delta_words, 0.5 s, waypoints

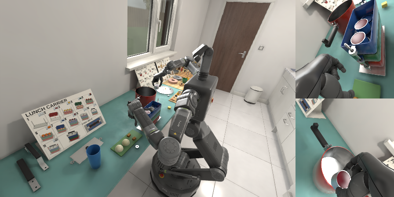R 130 532 1142, 0 100 0, -99 0 13, 26, tips 15 18 124, 16 74 125, 6 45 62, -10 43 56, -22 41 51. L -32 641 740, 0 100 0, 12 0 -99, 31, tips 15 -15 124, 15 -79 126, 6 -43 74, -10 -40 66, -21 -39 60. Base. Camera 764, 4 51 86, 100 -9 0

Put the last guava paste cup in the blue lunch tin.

R left 45 up 36 near 130 ccw 5 close 15t501515498i501485497m500500500r500500500l501499501 L right 0 tipaway 0 open 1t500500500i500500500m500500499r500500500l500500500 B500500500
